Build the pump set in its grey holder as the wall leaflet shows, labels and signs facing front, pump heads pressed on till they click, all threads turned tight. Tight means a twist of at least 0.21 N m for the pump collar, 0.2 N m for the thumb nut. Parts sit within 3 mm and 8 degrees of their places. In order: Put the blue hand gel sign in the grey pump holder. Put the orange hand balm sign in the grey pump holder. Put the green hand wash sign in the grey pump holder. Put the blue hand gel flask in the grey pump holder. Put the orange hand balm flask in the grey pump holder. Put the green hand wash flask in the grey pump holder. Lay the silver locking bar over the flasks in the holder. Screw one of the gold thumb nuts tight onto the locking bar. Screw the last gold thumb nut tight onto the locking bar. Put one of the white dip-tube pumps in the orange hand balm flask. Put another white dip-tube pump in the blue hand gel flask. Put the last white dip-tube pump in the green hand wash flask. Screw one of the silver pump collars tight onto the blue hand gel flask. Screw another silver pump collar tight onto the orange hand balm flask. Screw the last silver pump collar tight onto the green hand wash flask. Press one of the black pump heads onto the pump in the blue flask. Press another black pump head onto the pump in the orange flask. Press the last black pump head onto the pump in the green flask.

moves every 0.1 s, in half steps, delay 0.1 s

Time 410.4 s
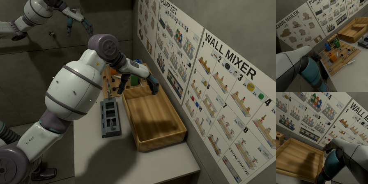C544 R499628385500600500599500512119t521486652i530630654m506630655e408630305 L404634526500600500401500488119t521513652i530370654m506370654e284639546

hold
R500494500 L500496500
R500492500e509506501 L500494500e504502505
Re517516500 Le509508507
R498502501500500500500e524528501 L500502500500500500500e512516508
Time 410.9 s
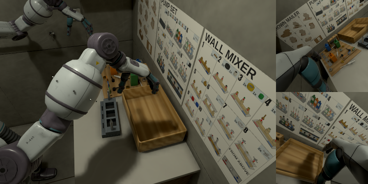C544 R499627385500600501599500512119t521486652i530630654m506630655e410632305 L404633526500600500401500488119t521513652i530370654m506370654e285639547

Re529528501 Le513516512
R500490500e532526504 Le517514515
R500500500e531530507 L499498498e517514515
Re529526508 L499498498e516514513
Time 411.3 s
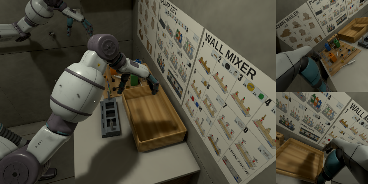C544 R499628385500600501599500512119t521486652i530630654m506630655e416638306 L404633526500600500401500488119t521513652i530370654m506370654e288643549

R500496500e525520507 Le513510512
R501516504e495508498 L500498504
hold
hold
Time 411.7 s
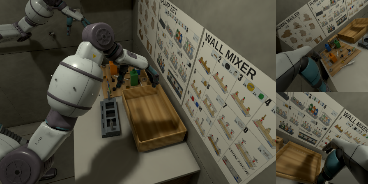C544 R498625385501600501599499512119t521486652i530630654m506630654e418634306 L403633526501600501401501488119t521514652i530370654m506370654e289642550

hold
L495504504
hold
R498496501500500500500 L498500501i501500500
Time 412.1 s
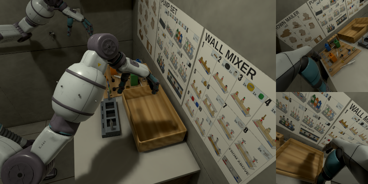C544 R499627385501600501599499512119t521486652i530630654m506630654e417638306 L404633526500600500401500488119t521514652i530370654m506370654e289643550

L501500502i502500500m501500500
R501498502 Li503500500m502500500
Lm503500500
hold
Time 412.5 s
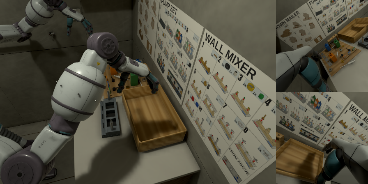C544 R499626385501600501599499512119t521486652i530630654m506630654e417638306 L404633526500600500401500488119t521514652i533371654m508370654e289643550

R499500498 Lt500499500i501503501m501502500
R494500490 Lt500498501i501504501m500501500
R485500480 Lt500488503i500510502m500507501
R475502465 Lt500495501i500503500m500503500
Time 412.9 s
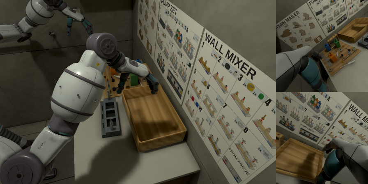C544 R498626383501600501599499512119t521486652i530630654m506630654e416639305 L404633526500600500401500488117t521511653i534376655m509372655e289643550

R465502450 Li500502500m500505500
R457502435 Lt500499499i500500499m500504499
R452498429 Lt500495501i500502500m500503500
R449500426 Lt500502499i500500499m500501500
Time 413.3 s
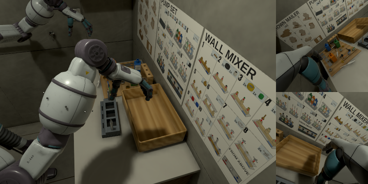C544 R490626371502600501599498512119t521486652i530630654m506630654e411643293 L404633526500600500401500488105t521504654i533379655m509378654e289643550

R449500426e463502420 Lt500501499i500503500m500503500
R449500426e458480401 Lt500498499i500505500m500505500
R448498424e453468394 Li500506500
R448498424e450480408 Lt500495500i500505500m501505500
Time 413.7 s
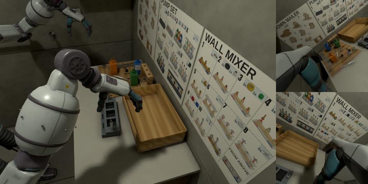C544 R480626356502600501599498512119t521486652i530630654m506630654e402640275 L404633526500600500401500488099t522503653i533384655m509382654e289643550

R448502424 Lt500495500i500505500m501505500
R450502425 Lt500495500i500504500m500505500
R450500425 Lt500495500i500505500m500505500
R448500424 Lt500495500i500504500m500505500
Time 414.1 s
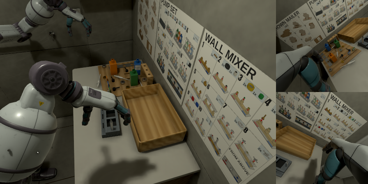C544 R469626340502600501599498512119t521486652i530630654m506630654e391640259 L404633526500600500401500488088t522497653i533389654m509388654e289643550

R448498424 Lt500495500i500505500m500505500
R449498426 Lt500495500m500505500
R451500427 Lt500495500i500505500m500505500
R456500434 Lt500495500m500505500
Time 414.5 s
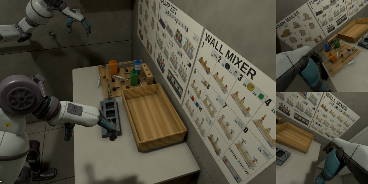C544 R459626324502600501599498512119t521486652i530630654m506630654e377639245 L404633526500600500401500488077t522491653i533395654m509394654e289643550

R462500444 Lt500495500i500505500m500505500
R471500460 Lt500495500i500504500m500504500
R482500473 Lt500496500m500503500
R491500489 Lt500492500i500504500m500504499
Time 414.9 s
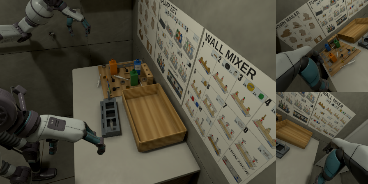C544 R452626315501600501599499512119t521486652i530630654m506630654e367637237 L404633526500600500401500488066t522486653i533400654m509399654e289643550

Lt499500500i500501500m500501500
Lt500497500i500502500m500502500
Lt500502500i501499500m500499500
Lm500499500
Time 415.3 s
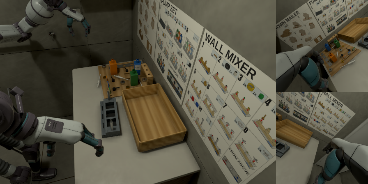C544 R452626315501600501599499512119t521486652i530630654m506630654e366636237 L404633526500600500401500488061t521483653i533402655m509401654e289643550

Li500499500
L503502497
L507502495
L508502493e506504500
L511504489497500499500e512506497
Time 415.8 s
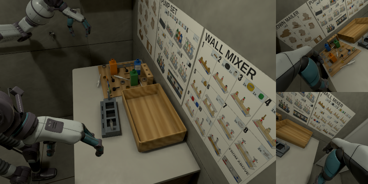C544 R452626315501600501599499512119t521486652i530630654m506630654e366636237 L405633525500600500401500488063t521484653i533401654m509400654e289643550

L514506486e514504498
L517508484496500501500e516498502
L519506482e520500501
L521508478496500500500e521502498
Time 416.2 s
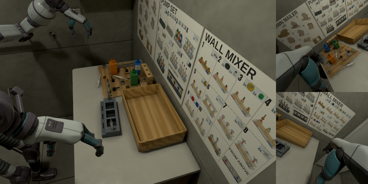C544 R452626315501600501599499512119t521486652i530630654m506630654e366636237 L408635522500600498401500488063t521484653i533401654m509400654e293643550

L524508475e521504498
L526510472496500500500e523502499
L529510469496500500500e528502500
L530510468496500500500e528502500
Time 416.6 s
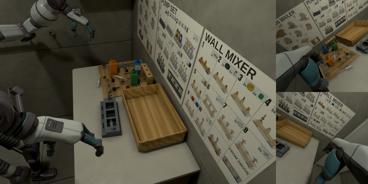C544 R452626315501600501599499512119t521486652i530630654m506630654e366636237 L414637516500600495401499488063t521484653i533401654m509400654e298643550

L531508466496500500500e530500499
L531510464496500500500e532498498
L532510461e532498500
L533510459496500500500e534496499
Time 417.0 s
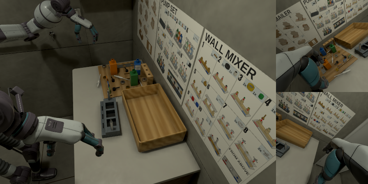C544 R452626315501600501599499512119t521486652i530630654m506630654e366636237 L420638509500600493401499488063t521484653i533401654m509400654e303642550

L535510458e534494499
L535510458496500500500e534492499
L532512457e534490499
L531510455497498499500e534488499
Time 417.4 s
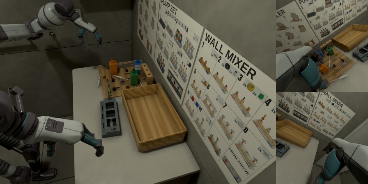C544 R452626315501600501599499512119t521486652i530630654m506630654e366636237 L428640499499600491401498488063t521484653i533401654m509400654e313640550

L530510456497498499500e532484500
L530512458e532482500
L530510458497498499500e532480500
L529510458e532478500
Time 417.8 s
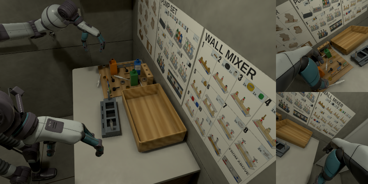C544 R452626315501600501599499512119t521486652i530630654m506630654e366636237 L434642490499599490401498487063t521484653i533401654m509400654e320636550

L526512462498498501500e532476500
L524512464500498500500e530474501
L524510464500498500500e530470501
L521512466502498499500e528470500
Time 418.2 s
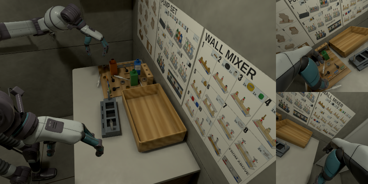C544 R452626315501600501599499512119t521486652i530630654m506630654e366636237 L439644483499599490401498486063t521484653i533401654m509400654e326632550

L520512470502496499500e526470500
L519512473e525470498
L516512476500496500500e523468499
L515510479502496499500e522468500
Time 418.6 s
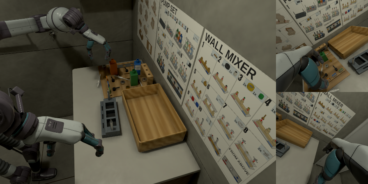C544 R452626315501600501599499512119t521486652i530630654m506630654e366636237 L443647476499600491401497484063t521484653i533401654m509400654e332626549

L515512483502496499500e521468498
L514512486502496499500e517468500
L513510490503496501500e515468500
L511512491504496500500e515470500
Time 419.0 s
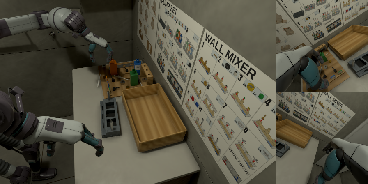C544 R452626315501600501599499512119t521486652i530630654m506630654e366636237 L446650473499600494402497481063t521484653i533401654m509400654e337618549

L510510494504496499500e513470499
L509510494504496499500e511472500
L508508499502496499500e509472501
R500500500 L506510500502494499500e509476501
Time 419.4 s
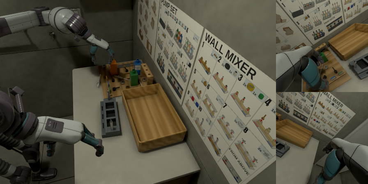C544 R452626315501600501599499512119t521486652i530630654m506630654e366636237 L448652472499600496402498478063t521484653i533401654m509400654e340612549

L505508502502494499500e506478500
L505506502504496499500e506478500
L505504502e507478497
L503508503503498501500e504482500
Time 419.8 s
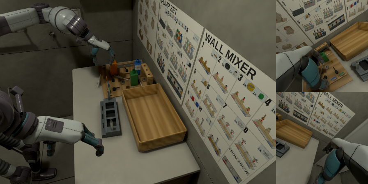C544 R452626315501600501599499512119t521486652i530630654m506630654e366637237 L450654472500600498403499475063t521484653i533401654m509400654e341608549

L503502503502496499500e504484499
L501506504502496499500e502488499
L501504504e502488499
L501504504e502490499
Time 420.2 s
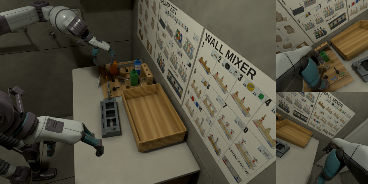C544 R452626315501600501599499512119t521486652i530630654m506630654e366636237 L450654473500600499404500473063t521484653i533401654m509400654e341606549

L503502501500498500500e504494499
L503500501
hold
hold
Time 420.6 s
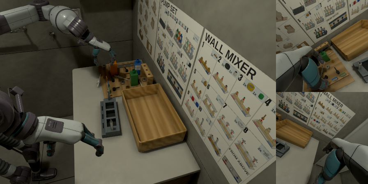C544 R452626315501600501599499512119t521486652i530630654m506630654e366636237 L450655473500600499404500472063t521484653i533401654m509400654e342604549

hold
L500508500t500499500i500501500m500501500
L500518500t500496500i500504500m500504500
L498532501502500499500t500495500i500505500m500505500
L500542500t500495500i500505500m500505500
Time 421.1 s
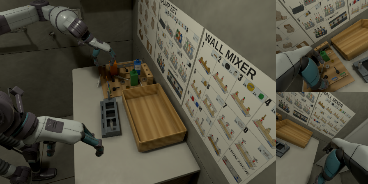C544 R452626315501600501599499512119t521486652i530630654m506630654e366636237 L450657473500600500404500472059t521482653i533403655m509402654e341605549

L501554502t500496500i500505500m500505500
L499562503501500502500t500496500i500505500m500505500
L499566503t500496500i500504500m500504500e498516501
L498566501t500496500i500504500m500504500
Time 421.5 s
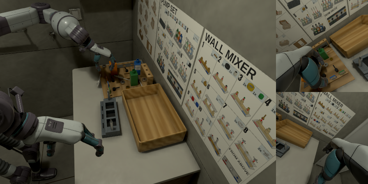C544 R452626315501600501599499512119t521486652i530630654m506630654e366636237 L450668474499600501404499472047t522477653i533409655m509409654e341609549

L500564500t500496500i500504500m500504500
L500562500t500496500i500505500m500504500
L500556500t500496500i500504500m500504500
L499548503t500496500i500505500m500504500
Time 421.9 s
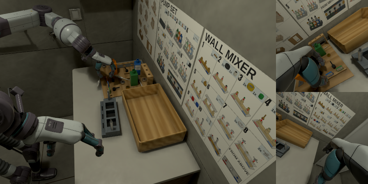C544 R452626315501600501599499512119t521486652i530630654m506630654e366636237 L450681474499600501404499472038t522472653i533414655m509414654e342614548

L499534503502500499500t500496500i500504500m500504500
L500522500t500495500m500504500
L499510498t499500500i501500500m500499500
Lt500492498i500504499m500503499
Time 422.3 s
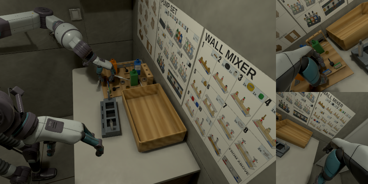C544 R452626315501600501599499512119t521486652i530630654m506630654e366636237 L450687474499600501404500472030t522468653i533419655m509418654e342616548

Lt500499500i500501500m500501500
Lt500496499i500501500
Lt501489498i499505499m500505499
Lt500499500i500502500m500502500
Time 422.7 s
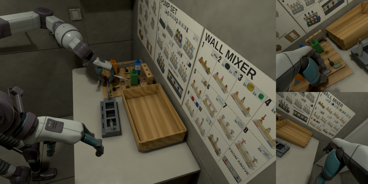C544 R452626315501600501599499512119t521486652i530630654m506630654e366636237 L450688474500600501404500472024t522464653i534420654m509419654e342616548

Lt500501500i500501500m500501500
Lt500492498i500505499m500505499
Lt499502501i500499501m500500501
Lt500499500i500501500m500501500
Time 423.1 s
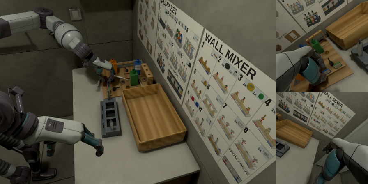C544 R452626315501600501599499512119t521486652i530630654m506630654e366636237 L450688474500600501404500472012t522457651i533425654m509424653e342616548

Lt501492498i499504499m500505499
Lt500502501i500499500m500499500
Lm500498501
Lt499508502
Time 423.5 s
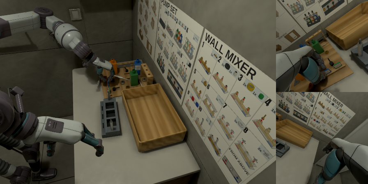C544 R452626315501600501599499512119t521486652i530630654m506630654e366636237 L450688474500600501404500472007t522454651i533427653m509426653e342616548

hold
hold
hold
L505508496499502498500
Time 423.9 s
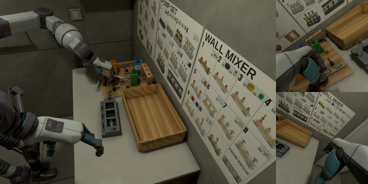C544 R452626315501600501599499512119t521486652i530630654m506630654e366636237 L450688474500600501404500472019t521462653i533423654m509423654e342616548

L510514494e507500497
L509520494497502499500
L507518495
L503522497500502500500
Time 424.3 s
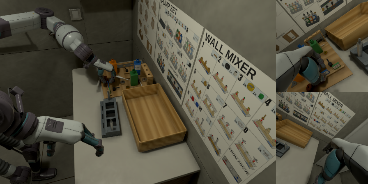C544 R452626315501600501599499512119t521486652i530630654m506630654e366636237 L452691473500600500404500474019t521462653i533423654m509423654e343617547

L502518499
hold
hold
L500500500
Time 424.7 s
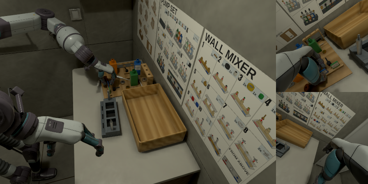C544 R452626315501600501599499512119t521486652i530630654m506630654e366636237 L452694472500600500403501474019t521462653i533423654m509423654e343618547

hold
Lt500499500i500501500m500502500
Lt500495500i500504500m500505500
Lm500505500
Lt500496500i500504500m500505500
Lt500496500i500504500m500505500
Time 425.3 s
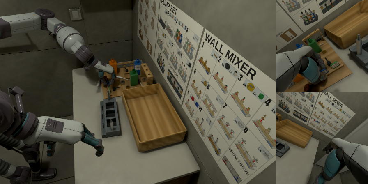C544 R452626315501600501599499512119t521486652i530630654m506630654e366636237 L452694472500600500403501474012t521458653i533426654m509427655e343618547

Li500504500m500505500
Lt500496500i500504500m500505500
Lt500496500i500505500m500505500
Lt500501500i500505500m500500499
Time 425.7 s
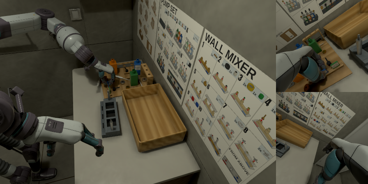C544 R452626315501600501599499512119t521486652i530630654m506630654e366636237 L452694472500600500403501474003t521455653i533431655m509432655e343618547

Lt500496498i500501499m500503498
Lt501486496i499504498m499506497
Lt502477492i498507496m499510495
Lt503476491i498510496m499511495
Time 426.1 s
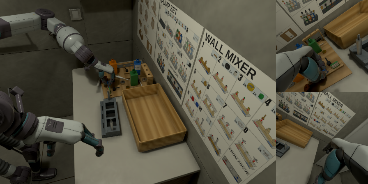C544 R452626315501600501599499512119t521486652i530630654m506630654e366636237 L452694472500600500403501474001t521454653i534432654m509433655e343618547

Lm499512495
Lm498512494
Lt502479492
hold
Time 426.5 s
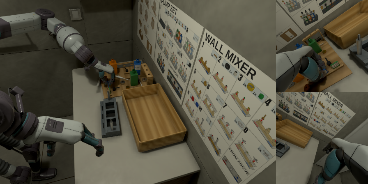C544 R452626315501600501599499512119t521486652i530630654m506630654e366636237 L452694473500600500403501474000t522452653i534432654m509433655e343618547

L497498499
L498486501
L500468500
L500444500
